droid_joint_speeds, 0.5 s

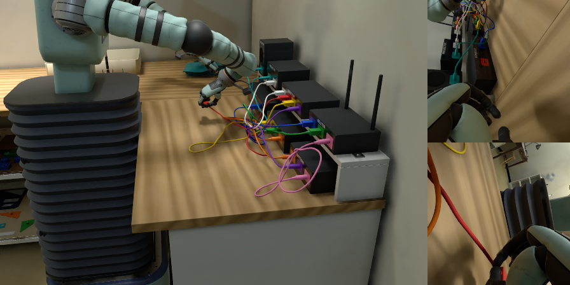R joints 80 23 -92 62 -81 104 -12, 404 -17 51, -16 43 -89, -97 -24 6, 0, tips 13 30 90, 16 41 91, 6 38 52. L joints 41 84 -66 109 55 -17 -12, 484 343 71, 48 22 -85, -42 91 0, 8, tips 14 -25 90, 15 -54 92, 6 -37 62. Torso joints 265. Base. Camera 258 -1318 531, 12 90 -43, 99 -14 -2

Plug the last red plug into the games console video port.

[-0.26, 0.01, 0.42, 0.25, 0.10, -1.14, 1.61, 1.00, 0.000, 0.000, 0.000, 0.000, 0.000, 0.000, 0.000, 0.000, 0.000, 0.00, 0.00, 0.00, 0.00, 0.00, 0.00, 0.00, 0.91, 0.000, 0.000, 0.000, 0.000, 0.000, 0.000, 0.000, 0.000, 0.000, 0.000, 0.000, 0.000, 0.000]
